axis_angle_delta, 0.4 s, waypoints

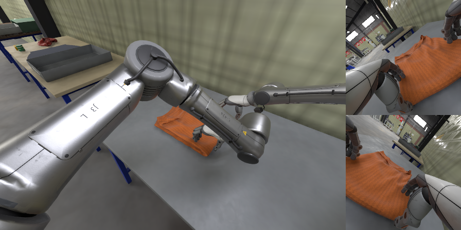R 680 -284 864, 7 8 -99, 64 76 11, 68, tips 12 9 134, 25 93 135, 7 93 135, -12 93 131. L 515 -153 863, 7 8 -99, -63 -77 -11, 66, tips 12 -10 134, 25 -92 135, 6 -92 135, -11 -93 131. Base. Head 0 42. Camera 140 -3 1363, 74 0 -67, 0 -100 0

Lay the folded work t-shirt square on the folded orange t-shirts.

right position: 0.0 0.0 -4.0; rotation: 0.12 -0.97 0.20 0.3; gripper: 6.7; thumb: 0.0 0.0 0.0; index: 0.0 -0.1 0.0; middle: 0.0 -0.1 0.0; ring: 0.0 -0.1 0.0
left position: 0.0 0.0 -3.9; rotation: 0.19 -0.71 -0.68 0.6; gripper: 6.6; thumb: 0.0 -0.1 0.0; middle: 0.0 0.1 0.0; ring: 0.0 0.1 0.0
base: 0.0 0.0 0.0
